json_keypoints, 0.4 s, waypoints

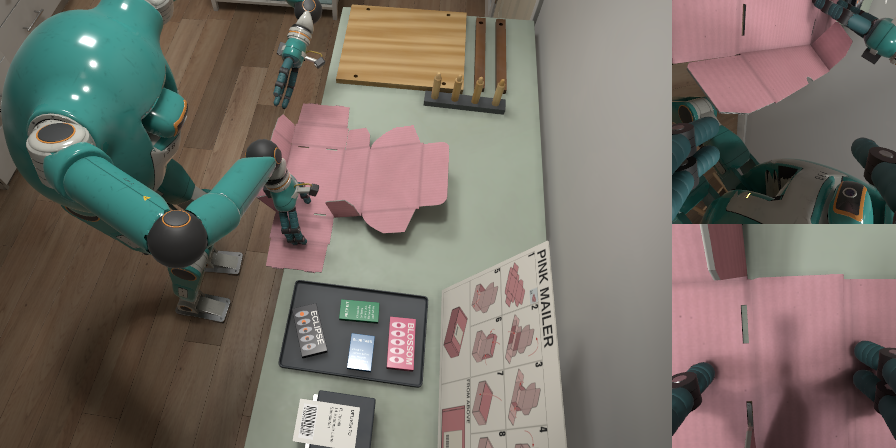R 477 -127 21, 27 -2 -96, 2 -100 3, 101, tips 0 -60 145, 12 58 147, -12 59 146. L 366 176 109, -19 -87 -46, 13 -49 86, 97, tips 0 59 147, 12 -55 147, -12 -56 147. Base. Camera 692 -752 1095, -11 50 -86, 99 16 -3
{"right": {"points": [444.2, -124.9, 136.1, 475.3, -66.8, 18.9, 477.8, -187.9, 22.2], "thumb": [0.0, -59.8, 145.5], "index": [11.5, 58.2, 146.6], "middle": [-11.5, 58.9, 146.4]}, "left": {"points": [388.9, 279.6, 164.6, 373.4, 147.2, 159.3, 358.0, 204.4, 58.9], "thumb": [0.0, 58.7, 146.7], "index": [11.5, -54.5, 147.2], "middle": [-11.5, -55.5, 147.2]}, "base": [0.0, 0.0, 0.000]}

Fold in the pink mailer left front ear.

{"right": {"points": [444.9, -126.9, 125.9, 475.3, -75.4, 9.0, 477.7, -181.5, 11.2], "thumb": [0.0, -57.1, 146.3], "index": [11.5, 57.9, 146.6], "middle": [-11.5, 49.9, 148.4]}, "left": {"points": [386.1, 258.0, 128.8, 369.6, 124.9, 124.9, 354.3, 183.8, 21.7], "thumb": [0.0, 59.0, 145.5], "index": [11.5, -57.7, 146.3], "middle": [-11.5, -57.4, 146.9]}, "base": [0.2, -0.2, 0.000]}
